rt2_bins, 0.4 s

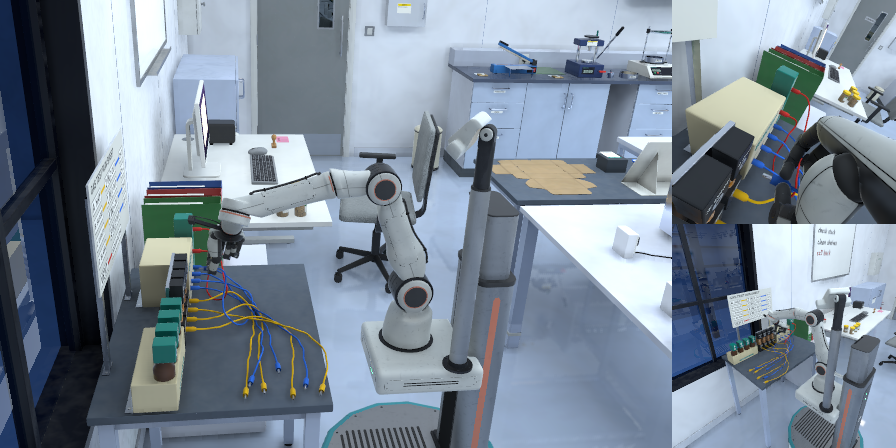R 662 -114 148, 23 2 -97, 1 -100 -1, 0, tips 25 54 154, 28 79 156, 9 64 89, -15 60 79, -31 60 72. Base. Camera 560 1735 1109, -14 -91 -40, -99 13 4

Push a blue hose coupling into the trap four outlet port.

0 131 128 128 128 127 126 254 127 126 129 128 130 129 128 128 128 128 129 127 128 128 128 128 128 128
